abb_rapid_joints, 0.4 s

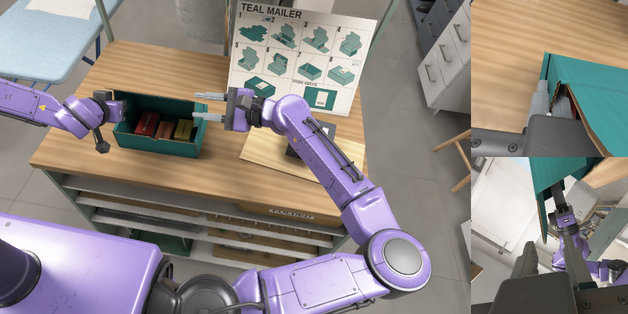R joints 102 72 78 111 3 -54 69, 490 -126 230, 11 97 -20, -72 -6 -69, 34. L joints 133 33 48 127 -108 -73 131, 537 117 123, 78 3 -62, 5 -100 2, 7. Torso joints 663. Camera 13 -270 749, 56 6 -83, 18 -98 6
T_ROB_R: MoveAbsJ [102.4,71.9,78.3,110.6,2.7,-53.7,69.0], vmax, fine, tool0;
T_ROB_R: g_MoveTo 34.5;
T_ROB_L: MoveAbsJ [132.8,32.8,47.8,127.3,-108.0,-72.7,130.9], vmax, fine, tool0;
T_ROB_L: g_MoveTo 7.0;
Set_torso [663.3];

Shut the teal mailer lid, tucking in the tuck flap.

T_ROB_R: MoveAbsJ [100.3,72.0,79.3,110.4,6.0,-53.2,67.5], vmax, fine, tool0;
T_ROB_L: MoveAbsJ [132.5,32.8,47.6,127.1,-108.5,-72.6,131.1], vmax, fine, tool0;
T_ROB_L: g_MoveTo 6.5;
